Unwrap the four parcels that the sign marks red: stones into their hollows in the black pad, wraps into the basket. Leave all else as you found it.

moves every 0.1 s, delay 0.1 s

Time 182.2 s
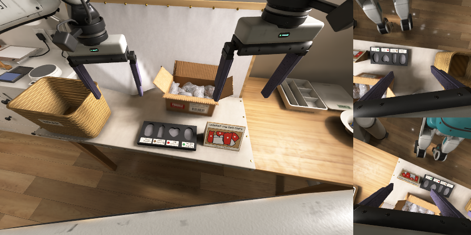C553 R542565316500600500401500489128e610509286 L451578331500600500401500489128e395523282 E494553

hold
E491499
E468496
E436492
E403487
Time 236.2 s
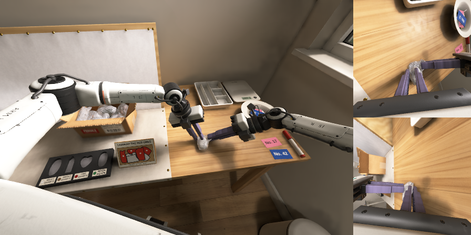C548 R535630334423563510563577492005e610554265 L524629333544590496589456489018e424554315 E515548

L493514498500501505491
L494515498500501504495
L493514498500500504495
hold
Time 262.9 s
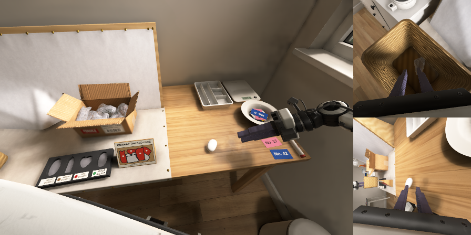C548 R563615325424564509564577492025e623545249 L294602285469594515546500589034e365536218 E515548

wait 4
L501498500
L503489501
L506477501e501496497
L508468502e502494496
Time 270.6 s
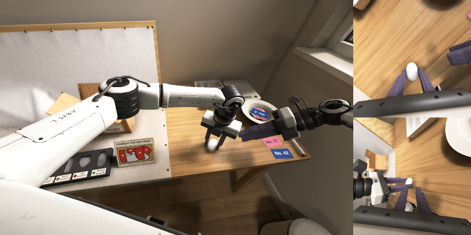C548 R563614325424564509564577492025e623543248 L537631325500600500587500451039e464553312 E515548

hold
L500500500500500500496
hold
L500500500500500500505
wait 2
L499492500
L498483499
L490468497500498500500
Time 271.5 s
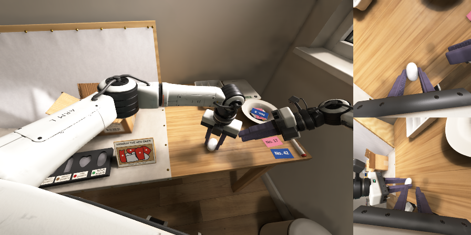C548 R563614325424564509564577492025e623543248 L537629325500600500587500451039e464553312 E515548

L481457494500496500500
L475450494500494500500
L470450492499493501500
L463455491499493501500
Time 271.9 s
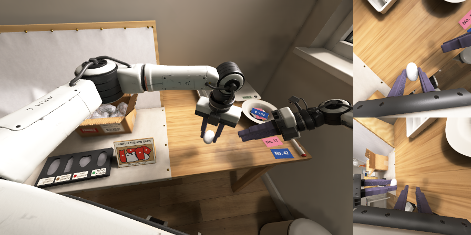C548 R563614325424564509564577492025e623543248 L529610322500600501591500458039e455544316 E515548

L456462491499493501500
L449473492499492501500
L444484491499492501500
L441493491500492501500
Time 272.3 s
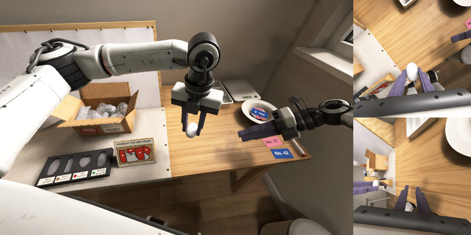C548 R563614325424564509564577492025e623544248 L508595318500600500595500468039e437537318 E515548

L439498492500492501500
L439500492499492501500
L440500492499492501500
L440500492499492501500
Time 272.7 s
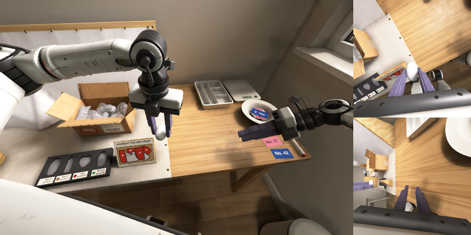C548 R563614325424564509564577492025e623544248 L482594315500600501598500480039e411537313 E515548

L440500491499493501500
L440500491499493500500
L440500492500492500500
L440499492500492501500
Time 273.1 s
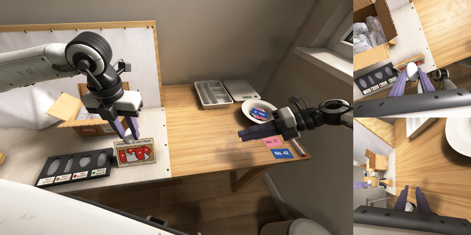C548 R563614325424564509564577492025e623544248 L456594311500600500600500491039e386538297 E515548

L441500491499493501500
L441502492499493501500
L441504492500492501500
L441508492500493501500
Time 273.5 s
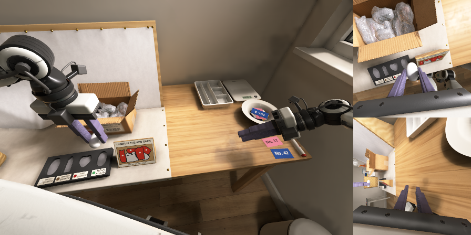C548 R563614325424564509564577492025e623544248 L430595307500600500600500503039e368537271 E515548

L443513492500494501500e486496441
L444518492500495501500e493498447
L446522493500496501500e497498454
L447525493500496500500e501496462
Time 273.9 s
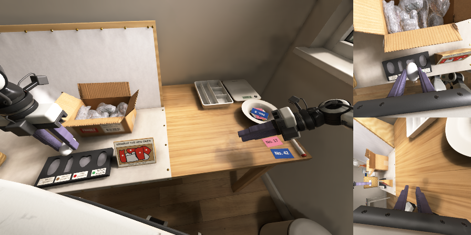C548 R563614325424564509564577492025e623543248 L405601303500600500599500511039e362535244 E515548

L448526493500496500500e502495468
L453528494500497501500e502496478
L462530495501497501500e502497486
L477527497e501499495
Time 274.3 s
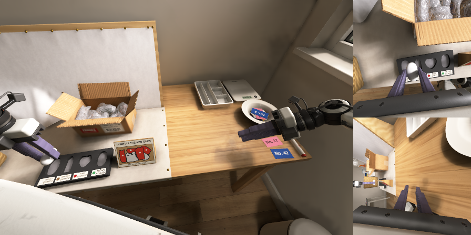C548 R563614325424564510564577492025e623543249 L383614300500600500599500517039e363533230 E515548

L491521499e500500502
L499512500
hold
hold
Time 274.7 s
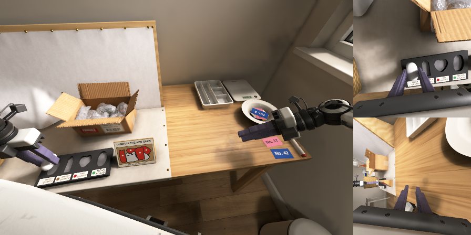C548 R563614325424564509564577492025e623543248 L379622300499600500598500518039e363533229 E515548

hold
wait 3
L500499501
hold
hold
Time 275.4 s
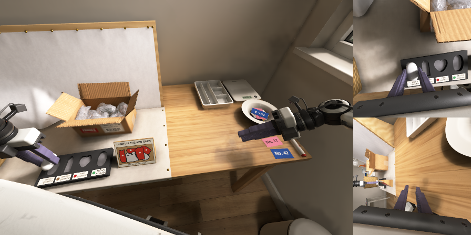C548 R563614325424564509564577492025e623543248 L379622300500600500598500518039e363533229 E515548

hold
L499505498
L498510496
L498509496
L500507498
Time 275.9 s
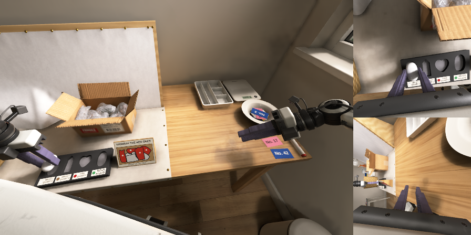C548 R563614325424564509564577492025e623543248 L379624299500600500598500518039e363533229 E515548

L500506500
L500506501
hold
hold
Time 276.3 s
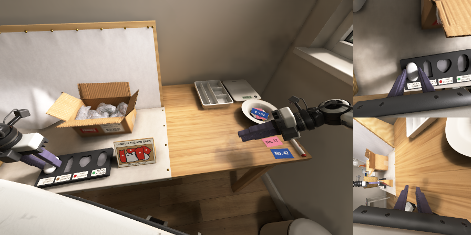C548 R563614325424564509564577492025e623543248 L379627299500600500598500518039e363533230 E515548

hold
L500501500500500500510
hold
hold
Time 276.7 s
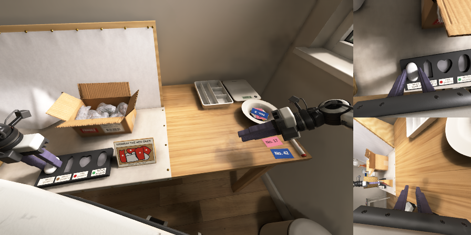C548 R563614325424564509564577492025e623543248 L379627299500600500598500518039e363533230 E515548

L500500500
hold
L500498500
L500491500
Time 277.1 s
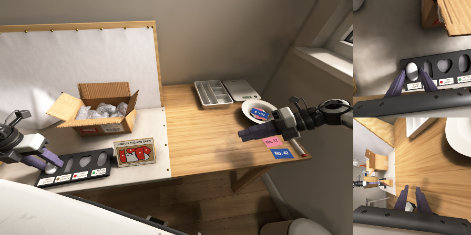C548 R563614325424564509564577492025e623543248 L379627299500600500598500518049e363533230 E515548

L501481500
L503468501e501502492
L506457503e501503493
L508451504499501500500e500502499
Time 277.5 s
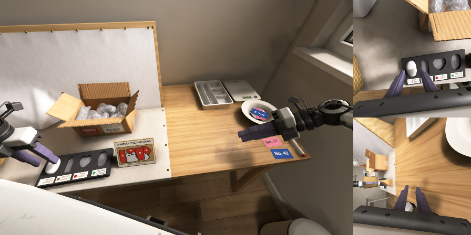C548 R563614325424564509564577492025e623544249 L380617299500600501598500518049e363533228 E515548

L510449505e499502506
L511449511500501500500e498503515
L511453518500501500500
L512467532499501500500
